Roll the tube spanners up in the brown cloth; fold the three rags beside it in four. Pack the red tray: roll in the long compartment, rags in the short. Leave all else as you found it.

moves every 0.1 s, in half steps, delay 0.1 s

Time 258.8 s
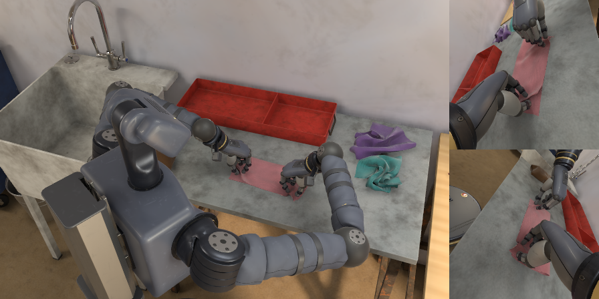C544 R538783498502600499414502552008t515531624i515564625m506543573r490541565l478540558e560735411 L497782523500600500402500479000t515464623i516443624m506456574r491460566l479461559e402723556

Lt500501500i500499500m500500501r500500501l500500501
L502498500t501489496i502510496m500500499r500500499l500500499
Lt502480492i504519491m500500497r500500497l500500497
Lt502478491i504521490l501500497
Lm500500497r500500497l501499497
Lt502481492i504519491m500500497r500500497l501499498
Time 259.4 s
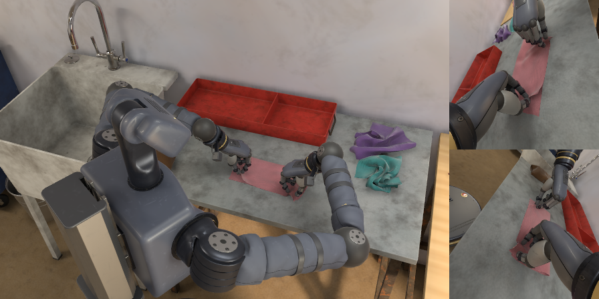C544 R538783498502600499414502552008t515531624i515564625m506543573r490541565l478540558e560735411 L497782523500600500402500479000t516459623i517446624m506456570r490460563l479461556e402723556

Lt501483493i503518492m500500497l500499498
Lt501485494i503516493m500500497r500500497l500500498
Lt501486495i502515494m500500497l500500498
Lt500488495i500513495m500500497r500499497l500499498
Lt501489496i502512496m500500497
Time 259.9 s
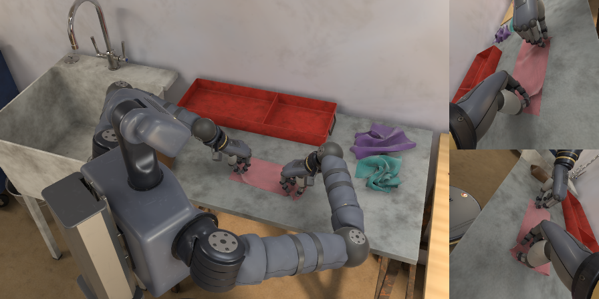C544 R538783498502600499414502552008t515531624i515564625m506543573r490541565l478540558e560735411 L497782523500600500402500479000t516460623i516447624m506456565r490460558l479460552e402723556

Lt501486494i502514494m500499498l500499499
Lt501484494i503516493r499499499l500499499
L498500500t501483493m500499499
Lr499499499
Lr500498499
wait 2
L502500501499502502500
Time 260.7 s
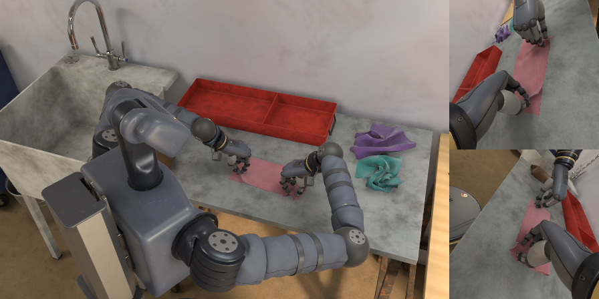C544 R538783498502600499414502552008t515531624i515564625m506543573r490541565l478540558e560735411 L497782523500600500402500479000t516460623i517447624m506455563r490457556l478458551e402723556

L504498501498502509500
L506494501497500511500
L507494502497498513500
L506494501497500515500
L504494501497500515500
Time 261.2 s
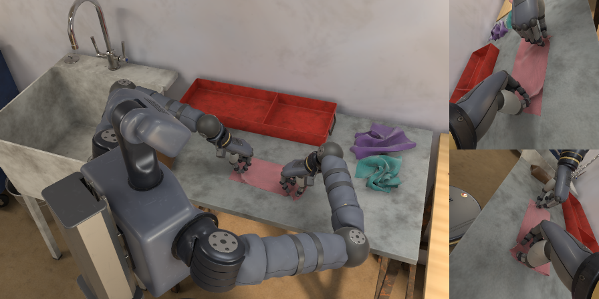C544 R538783498502600499414502552008t515531624i515564625m506543573r490541565l478540558e560735411 L498781523491600498403490479000t516460623i517447624m506455563r490457556l478458551e408721556

L504494501495500514500
L505494503497500513500
L506494501497500513500
L504494499498500511500
L502498500
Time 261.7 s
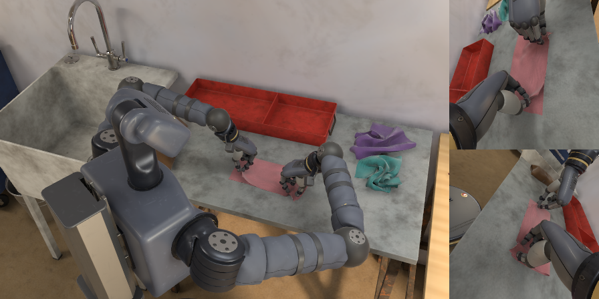C544 R538783498502600499414502552008t515531624i515564625m506543573r490541565l478540558e560735411 L498779523478597495405477480000t516460623i517447624m506455563r490457556l478458551e414719557

hold
L500500500498500500500
hold
L500500500500500500500
hold
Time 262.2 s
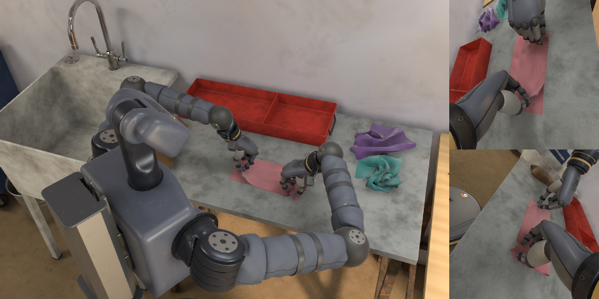C544 R538783498502600499414502552008t515531624i515564625m506543573r490541565l478540558e560735411 L498779523477597494405476480000t516460623i517447624m506455563r490457556l478458551e414719557

L500502500
L502506501501500498500
L504510501503500495500
L504510499502500493500
L504510499502500491500
L502508501503500489500
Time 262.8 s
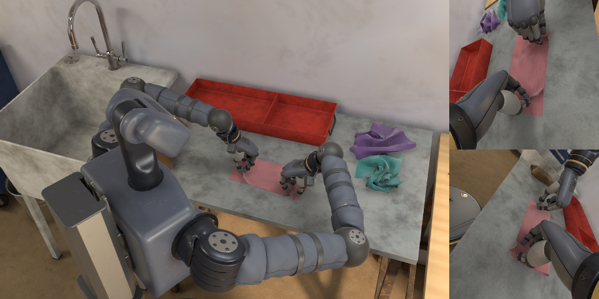C544 R538783498502600499414502552008t515531624i515564625m506543573r490541565l478540558e560735411 L499781523481598496404480480000t516460623i517447624m506455563r490457556l478458551e413721557

L500506502503500489500e485500499
L500504500502498489500
L502504500503498489500
L502504500503500489500
L500502500502502489500
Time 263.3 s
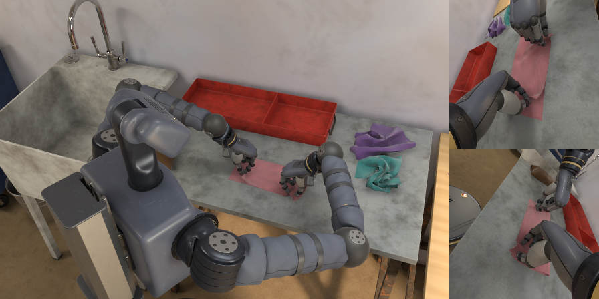C544 R538783498502600499414502552008t515531624i515564625m506543573r490541565l478540558e560735411 L500783523491600499403491479000t516460623i517447624m506455563r490457556l478458551e409722556

L500502500502500489500
L498502500502500489500
L500500500502500491500
L500502500502500493500
L500502500
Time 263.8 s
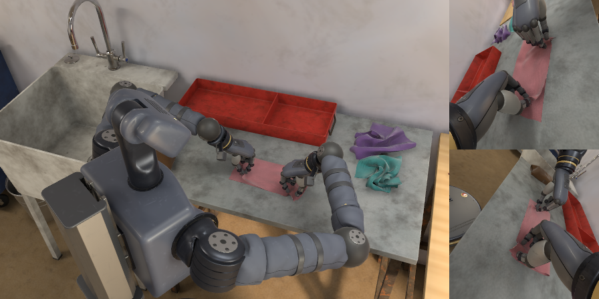C544 R538783498502600499414502552008t515531624i515564625m506543573r490541565l478540558e560735411 L500783523501600500402501479000t516460623i517447624m506455563r490457556l478458551e405724556

hold
hold
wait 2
L498500499500500498500t501485494i502514494m500500501r500500501l500500501
L495500497499500496500t500493498i501506498m500499503r500501502
L495500497t500502500i500497500m500503507r500502505l500501504
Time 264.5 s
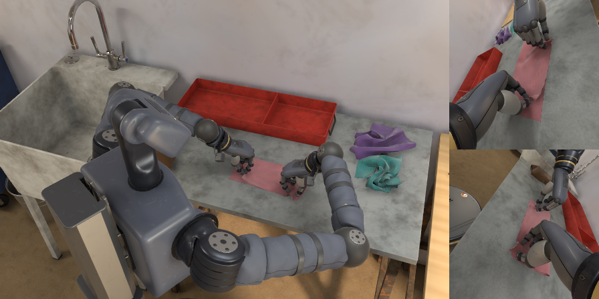C544 R538783498502600499414502552008t515531624i515564625m506543573r490541565l478540558e560735411 L500783523503600500402503479000t516460623i517447624m506455564r490457557l478458552e404724556

L496500499t499507501i499492501m500502510r500502508l501502505
L494502499t499507501i499492501r500502507
L493502498t500508501i499493501
L495500497t500507501r500500502l500500502
L495502497t500508501i499498500m500500501
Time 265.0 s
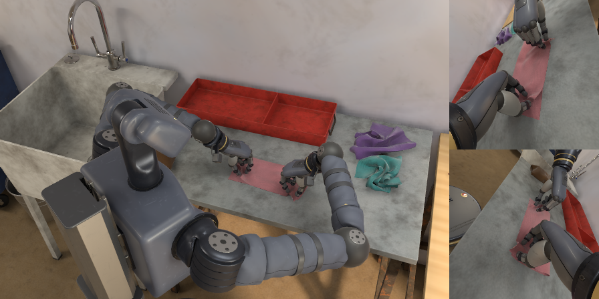C544 R538783498502600499414502552008t515531624i515564625m506543573r490541565l478540558e560735411 L498783522503600500402503479004t515466624i516438625m506457574r490460565l479460557e402724555

L495502497t500507501r500500501l500500502
L493502498t500507501i500497500
L493502498t500507500i500498500
L493502498t500508500i500497500l500501501
L493502498
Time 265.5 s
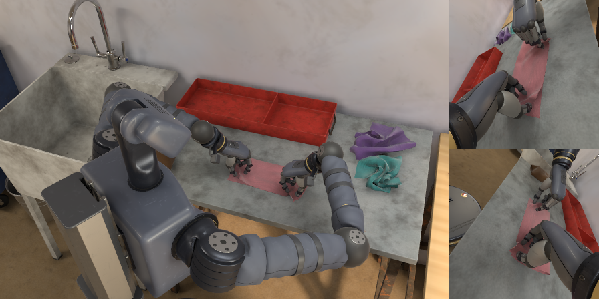C544 R538783498502600499414502552008t515531624i515565625m506543573r490541565l478540558e560735411 L497783522503600500402503479011t515472624i515436625m506457575r490460566l478460559e401724555

L494502499
L496502499
L495502497t500502501i500501500
L493502498t500496500i500506499m500500498r500500499l501500499
L493502498t501491498i501510497m500500497r500500497l501500497
